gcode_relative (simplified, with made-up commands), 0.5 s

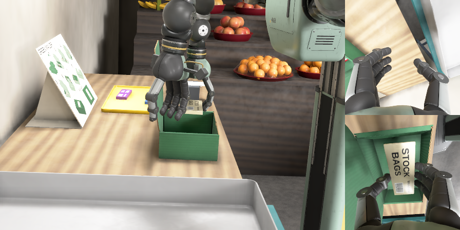R 410 27 908, 0 -1 -100, -97 22 0, 51, tips 0 -35 145, 23 34 147, 0 34 147, -23 34 147. L 575 383 979, 13 -1 -99, 72 69 9, 50, tips 0 35 145, 23 -33 146, 0 -33 147, -23 -33 146. Base. Camera 796 1564 1309, -20 -94 -27, -98 19 4

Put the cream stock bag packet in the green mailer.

T1 G91 G1 X14.5 Y27.9 Z0.2 A-0.1 B-0.1 C0.5 S35.9
T2 G91 G1 X-0.2 Y-0.7 Z0.4 A0.0 B0.0 C0.0 S50.0
